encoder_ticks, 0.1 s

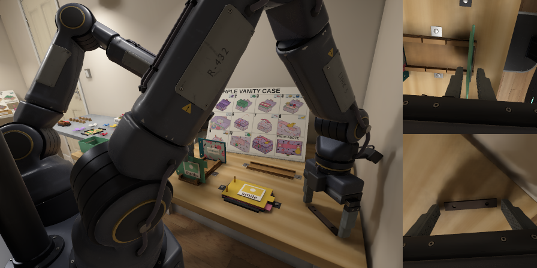R joints 16 28 -24 101 -7 41 16, 392 -451 21, 0 0 -100, -73 -68 0, 101. L joints -34 42 11 99 -26 56 -29, 374 -63 98, 0 0 -100, -100 0 0, 22. Torso joints 466. Base. Camera -58 -430 369, 77 54 -33, 55 -83 -7
2225,2372,1771,3197,1965,2514,2230,101,1657,2531,2172,3178,1747,2686,1723,22,466,0,0,2048

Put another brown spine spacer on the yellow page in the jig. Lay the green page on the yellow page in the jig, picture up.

2231,2382,1771,3202,1967,2495,2229,101,1658,2530,2172,3178,1747,2685,1723,22,466,0,0,2048
